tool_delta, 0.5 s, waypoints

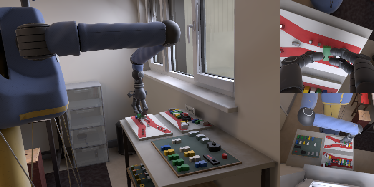R -31 472 1535, -1 100 0, -48 0 88, 16, tips 0 -22 159, 15 17 160, -15 16 160. Camera 537, -2 21 98, 100 7 0

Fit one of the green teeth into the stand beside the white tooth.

R494528501499500527485t500506497i500495498m500496498
